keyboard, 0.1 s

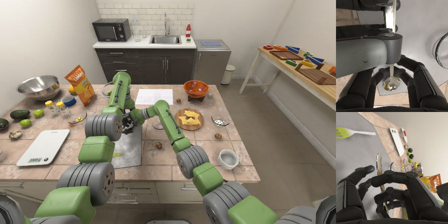R -268 548 456, -92 38 -10, -39 -85 35, 8, tips 18 -45 143, 18 -22 97, -18 -22 97, -18 -54 146. L -242 593 530, -1 98 -19, -100 0 7, 0, tips 19 5 145, 18 -6 145, -18 -4 145, -18 5 146. Base. Head 0 45. Camera 650, 0 71 71, 100 0 0

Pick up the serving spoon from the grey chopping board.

R> a3 f1 x1
